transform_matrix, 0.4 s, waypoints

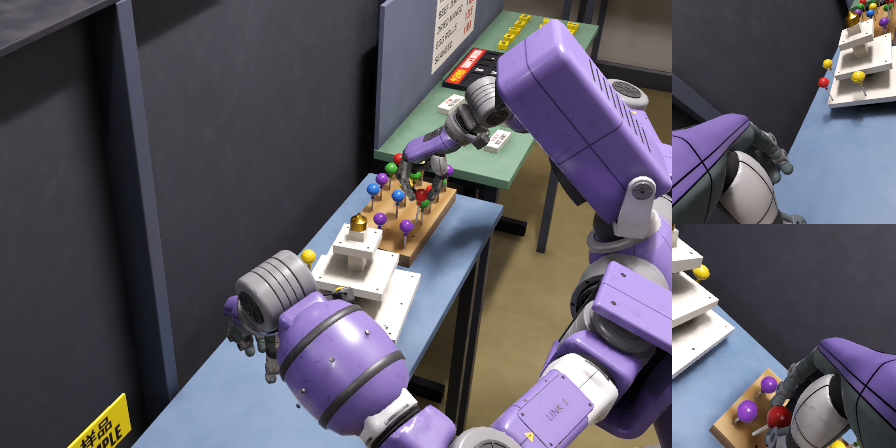R 496 -237 146, 0 0 -100, 97 23 0, 18, tips 15 28 125, 24 61 125, 6 62 125, -10 42 58. L 489 360 216, 0 0 -100, -77 64 0, 42, tips 15 -18 124, 24 -75 126, 6 -75 126, -10 -41 66. Camera 50 1063 980, 36 -75 -55, -90 -44 2
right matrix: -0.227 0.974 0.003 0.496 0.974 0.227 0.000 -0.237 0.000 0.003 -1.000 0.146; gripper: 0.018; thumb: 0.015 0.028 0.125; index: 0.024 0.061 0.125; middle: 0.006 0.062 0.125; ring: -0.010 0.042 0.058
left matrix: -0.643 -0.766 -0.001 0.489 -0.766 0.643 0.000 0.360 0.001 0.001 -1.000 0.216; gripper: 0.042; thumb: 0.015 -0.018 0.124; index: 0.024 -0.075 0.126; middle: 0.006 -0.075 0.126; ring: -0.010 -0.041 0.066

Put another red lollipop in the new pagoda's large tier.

right matrix: -0.404 0.915 -0.004 0.451 0.915 0.404 0.005 -0.151 0.006 -0.001 -1.000 0.160; gripper: 0.003; thumb: 0.016 0.038 0.122; index: 0.023 0.056 0.124; middle: 0.006 0.058 0.124; ring: -0.010 0.042 0.057
left index: 0.024 -0.076 0.126; ring: -0.010 -0.041 0.065
